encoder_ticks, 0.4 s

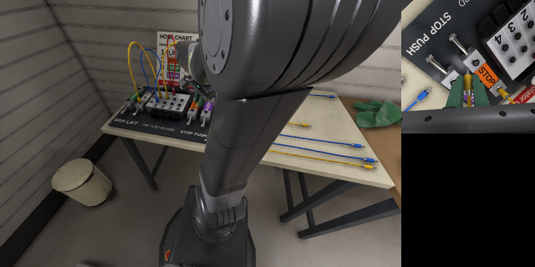R joints -29 5 99 6 59 62, 420 146 119, 20 21 -96, 55 78 29, 13. Torso joints 287. Base. Head 13 48. Camera -93 18 506, 65 15 -74, 23 -97 0
1720,2109,3179,2114,2723,2754,13,287,0,0,2048,2197,2595

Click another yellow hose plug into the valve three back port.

1561,2109,3217,1941,2648,2826,0,287,0,0,2048,2197,2595
